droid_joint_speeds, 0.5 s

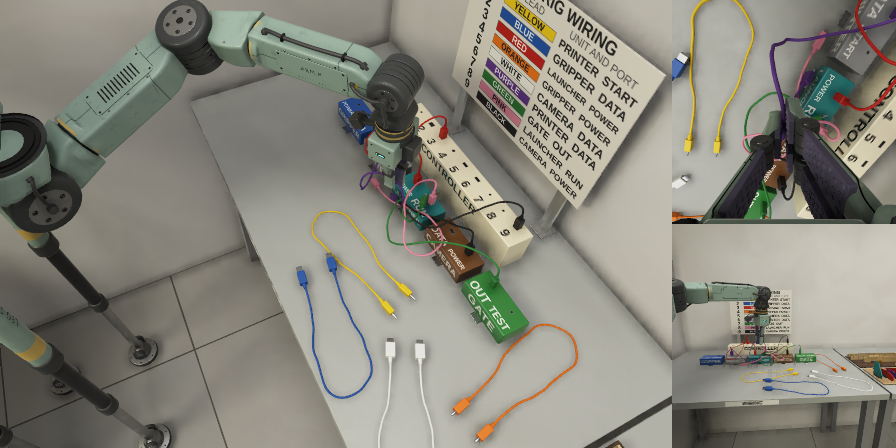R joints -28 111 94 77 -104 -91 6, 829 -99 155, 10 7 -99, 81 58 13, 2. Torso joints 593. Base. Camera 523 -655 896, 19 54 -82, 94 -33 0

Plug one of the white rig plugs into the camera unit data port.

[-0.04, 0.05, -0.34, 0.11, 0.33, -0.17, 0.26, 1.00, -0.001, 0.000, 0.000, 0.000]
